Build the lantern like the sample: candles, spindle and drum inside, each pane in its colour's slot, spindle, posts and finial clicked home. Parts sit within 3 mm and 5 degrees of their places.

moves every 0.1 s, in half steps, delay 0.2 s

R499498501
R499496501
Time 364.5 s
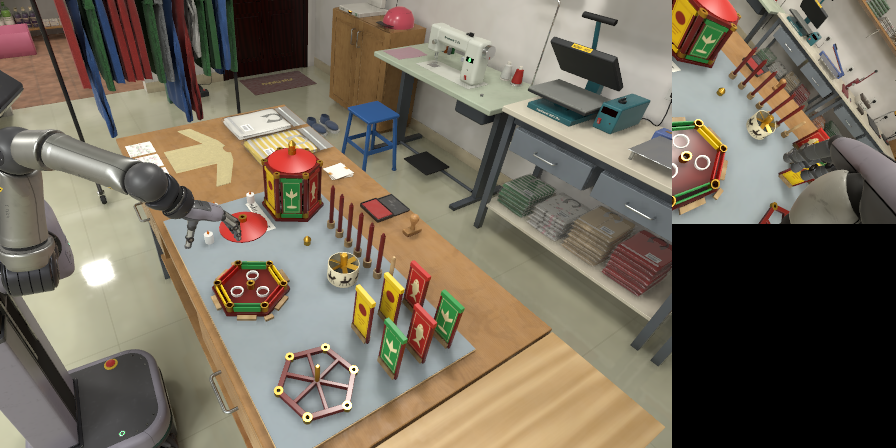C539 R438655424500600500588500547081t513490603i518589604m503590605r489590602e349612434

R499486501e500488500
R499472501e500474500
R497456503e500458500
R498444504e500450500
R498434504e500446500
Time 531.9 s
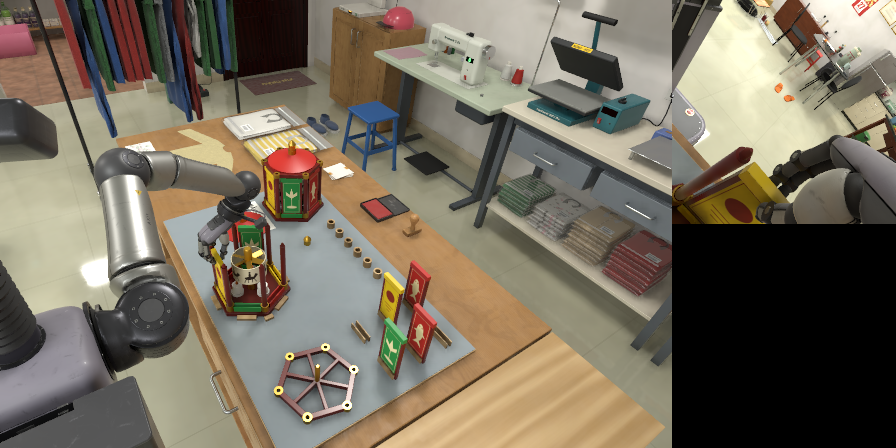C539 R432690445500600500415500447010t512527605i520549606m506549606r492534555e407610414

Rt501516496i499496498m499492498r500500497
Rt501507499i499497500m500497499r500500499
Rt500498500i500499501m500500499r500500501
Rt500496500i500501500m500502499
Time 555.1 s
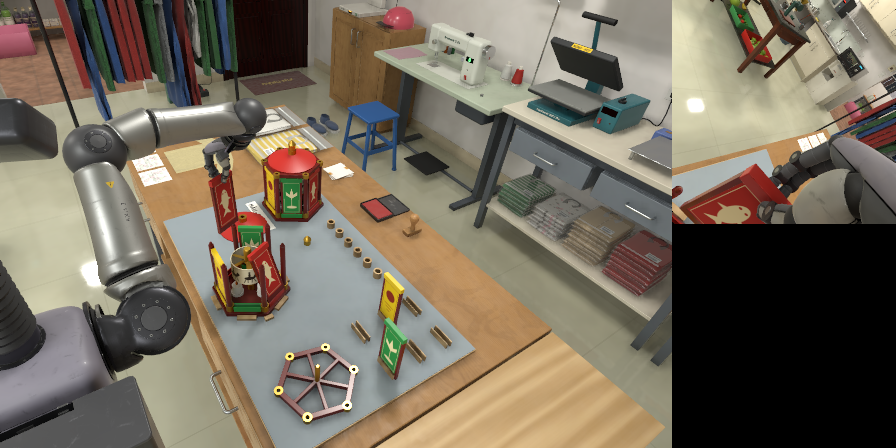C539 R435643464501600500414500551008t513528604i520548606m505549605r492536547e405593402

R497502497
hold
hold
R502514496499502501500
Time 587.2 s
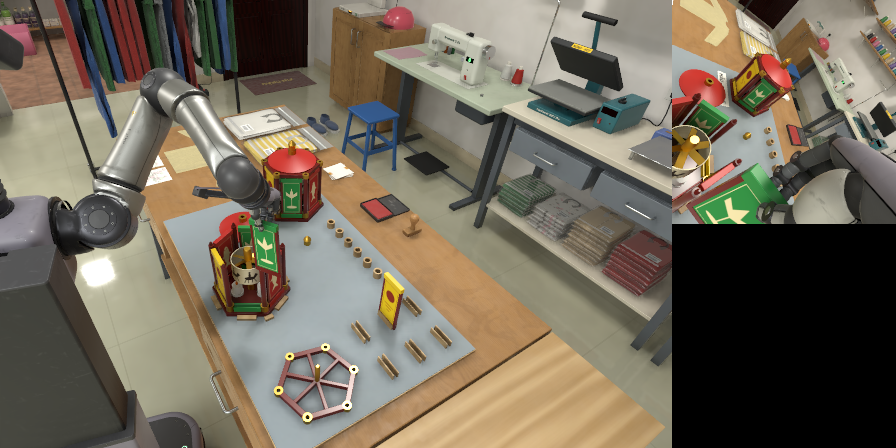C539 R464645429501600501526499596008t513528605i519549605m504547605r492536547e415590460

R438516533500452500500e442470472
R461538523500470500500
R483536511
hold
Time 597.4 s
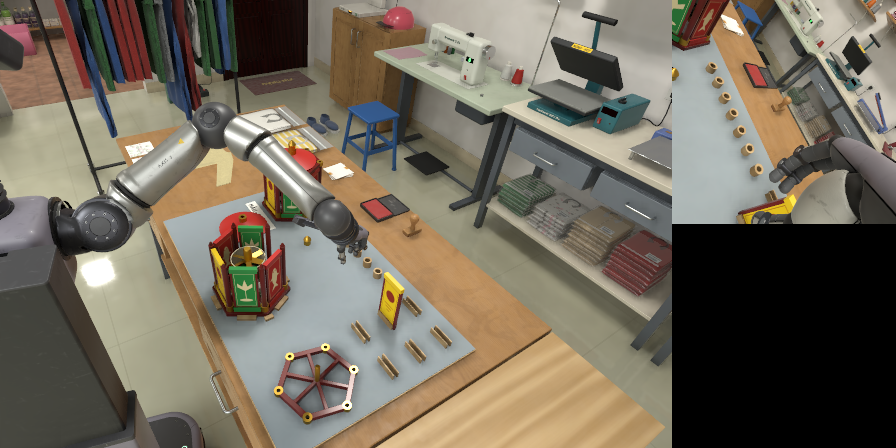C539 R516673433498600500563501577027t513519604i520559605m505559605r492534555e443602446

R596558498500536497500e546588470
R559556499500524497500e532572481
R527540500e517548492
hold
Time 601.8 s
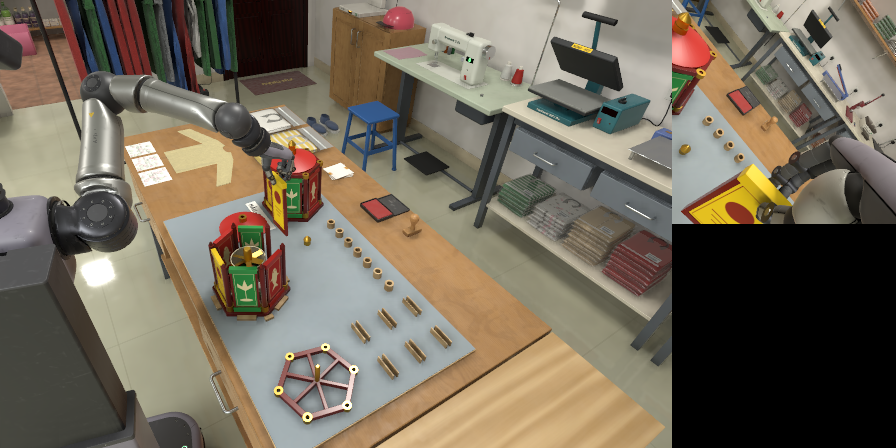C539 R469643465501600500584499554008t513527604i520547606m505548605r492536547e381597469

R494506500i498493498
hold
hold
hold
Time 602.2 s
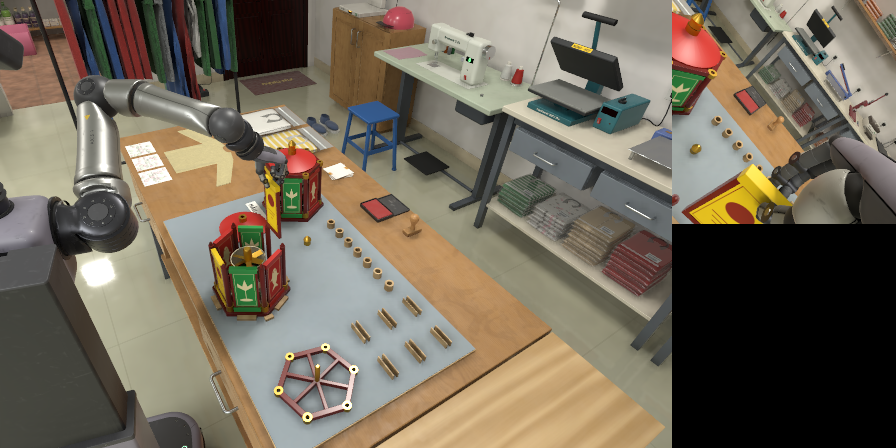C539 R466646466500600500584500554008t513527604i520547606m505548605r492536547e376599469

R500514497507504502500
R502534496513506502500
R500562494513506502500
R499584496
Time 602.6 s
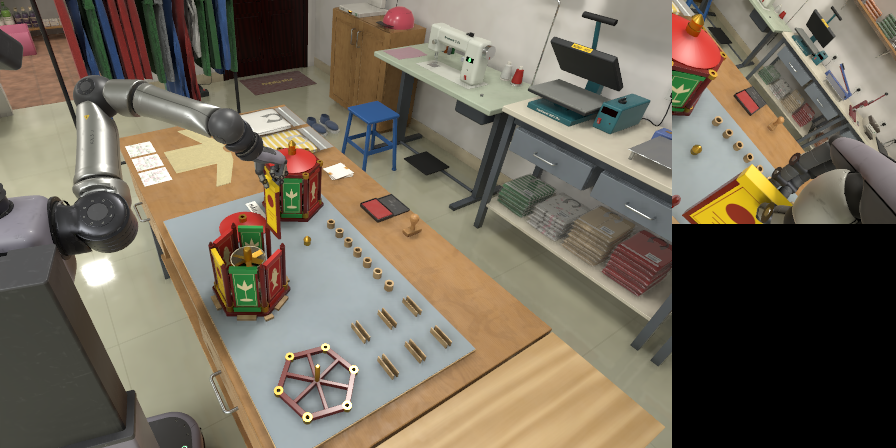C539 R466647466500600502585499553008t512527604i520547606m505548605r492536547e376599469

R497602497
R499612499
R499618499
R497616497
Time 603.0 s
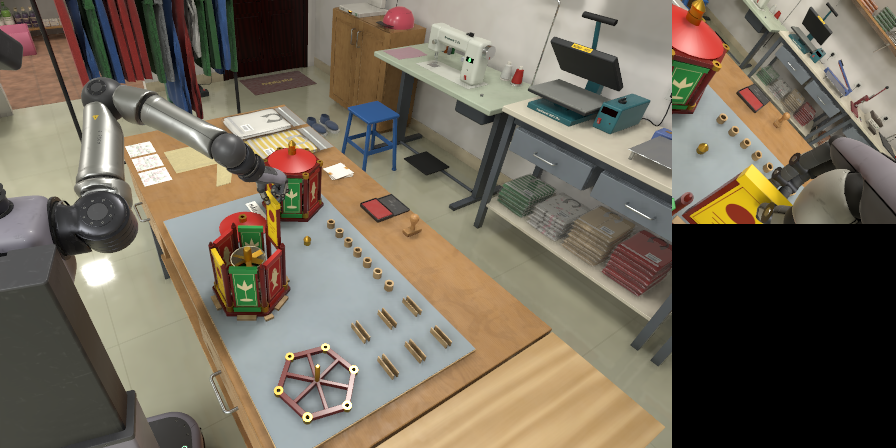C539 R466661466499600506586497551008t512527604i520547606m505548605r492536547e379601471

R497600497
R497578497
R497548497
hold
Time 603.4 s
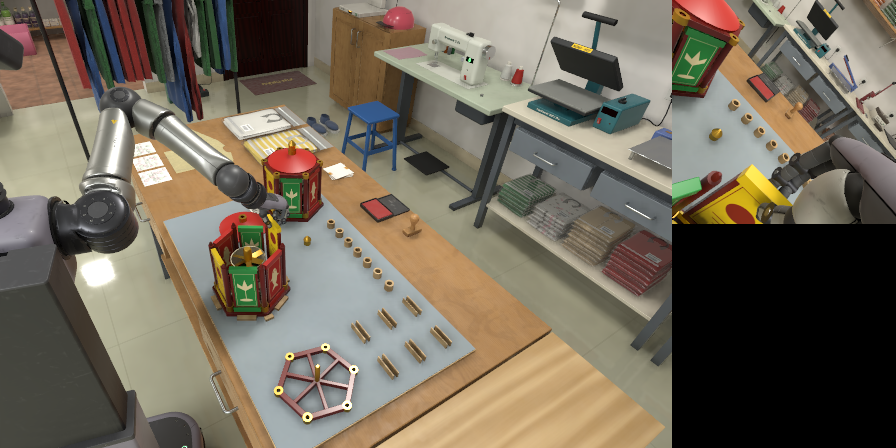C539 R466679466499600506586497551008t512527604i520547606m505548605r492536547e384608476

hold
hold
Rt502511497i499493497
hold
R500498500503500500500
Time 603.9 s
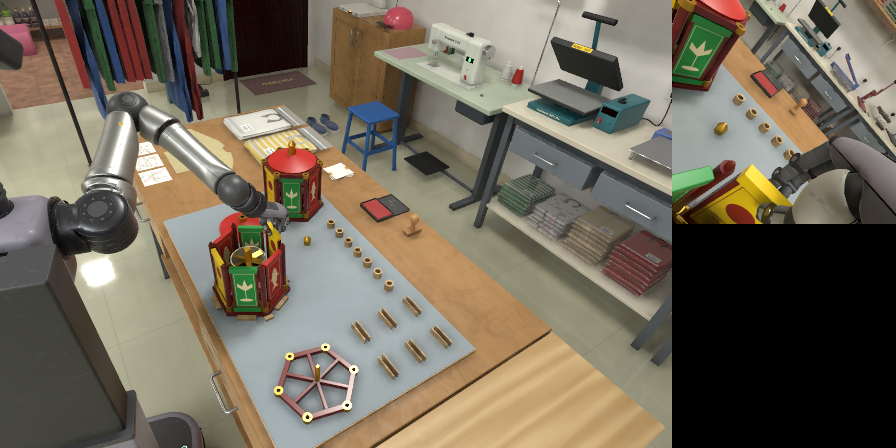C539 R466683466499600506586497551008t512527604i520547606m505548605r492536547e386611477

R500500500504498499500
hold
hold
R499498499501500499500
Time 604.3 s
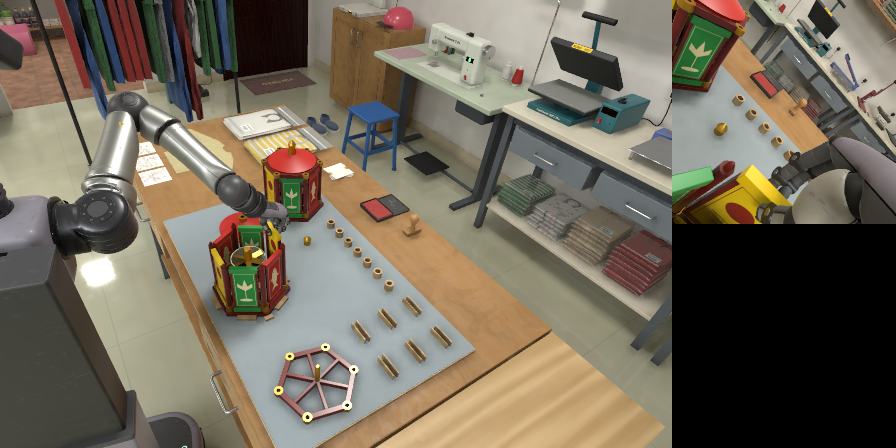C539 R466683466499600507586497551008t513527604i520546605m505547605r492536547e387611477

R499498499
hold
hold
hold
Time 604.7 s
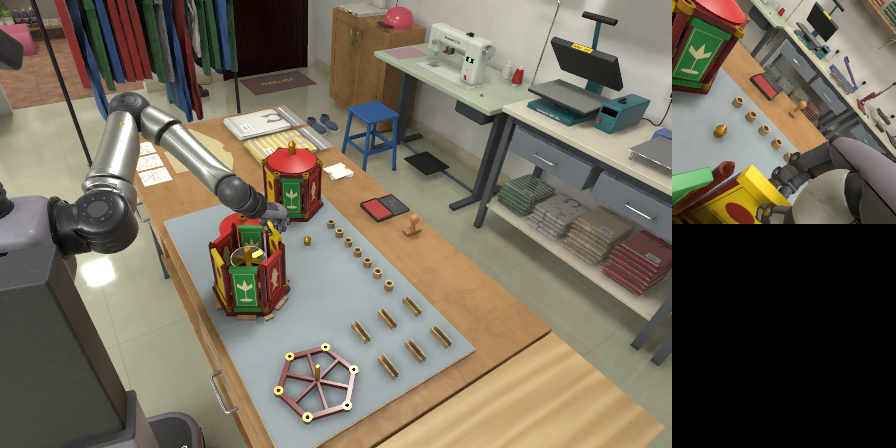C539 R466684466500600508586496552008t513527604i520546605m505547605r492536547e387611477

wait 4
R503504500494492517500e530496500
R506506500488488531500
R506506500488488531500
R504502499491492519500
hold
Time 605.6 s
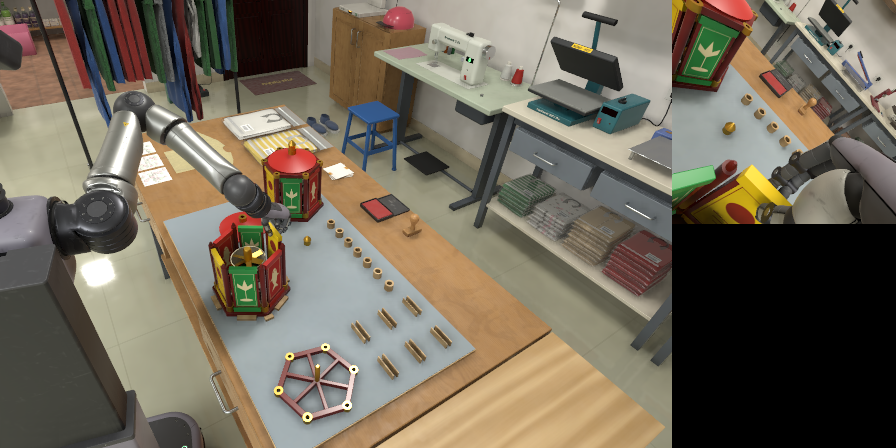C539 R467684466491599505583505555008t513527605i520546605m505547605r492536547e390610477

hold
hold
hold
R486500494500506500500
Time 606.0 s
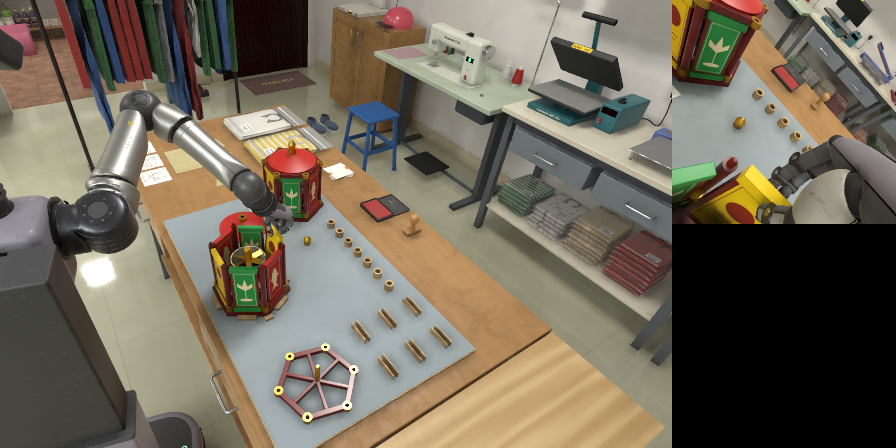C539 R467685466485599501582512557008t513527605i520546605m505547605r492536547e394609477

R475500491500512500500
R473502492500512500500
R482504495
R492510497
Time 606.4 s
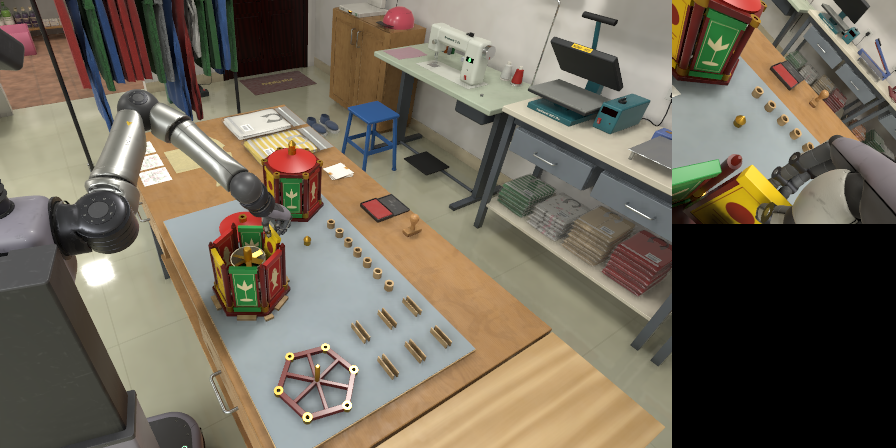C539 R465685465485599502583512554008t513527605i520546605m505547605r492536547e392609477

R499518499
R504520502498500504500
R510522502498500507500
R515520505495500513500
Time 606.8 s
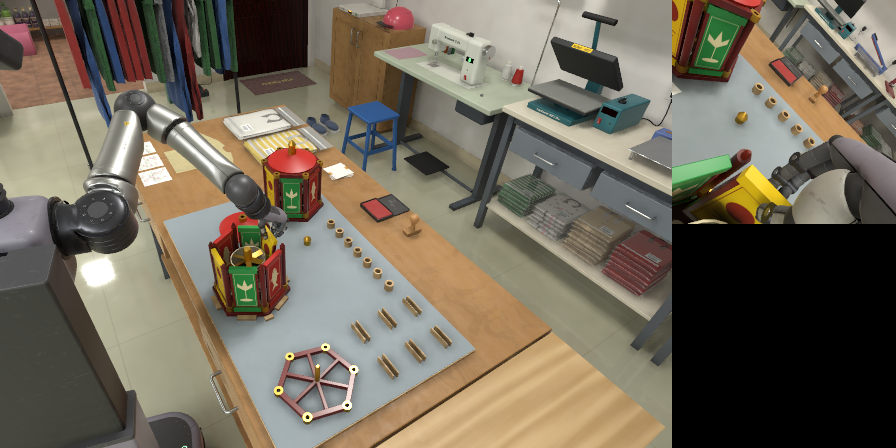C539 R464687465485599502585512552008t513527605i520546605m505547605r492536547e391609477

R520518506495500515500
R515512505
hold
hold
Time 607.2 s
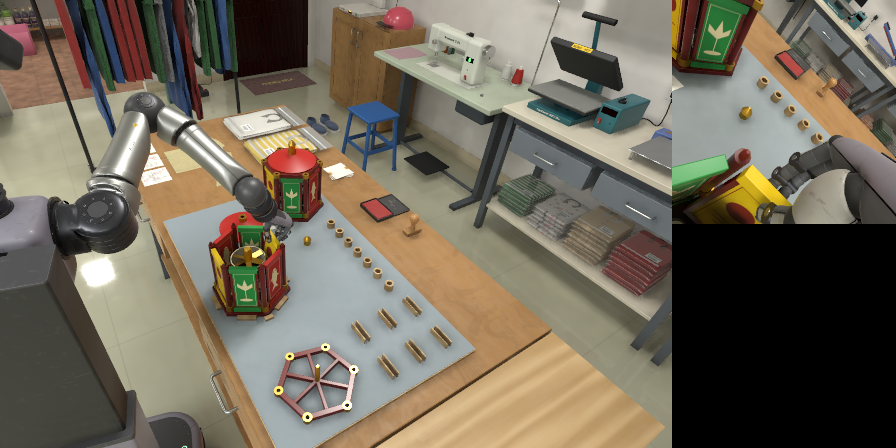C539 R466690466478598500584519552008t513527605i520546605m505547605r492536547e396611477

Rt502512497i498493497m500497499
hold
hold
R499490499
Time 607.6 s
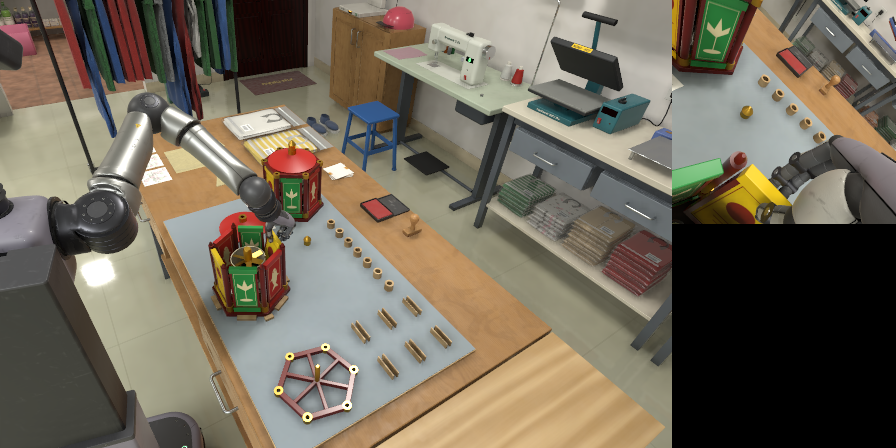C539 R467690466476597500583520551008t513527605i520546605m505547605r492536547e398611477

R497476497
R497466497
R497462497
R496470498503500492500
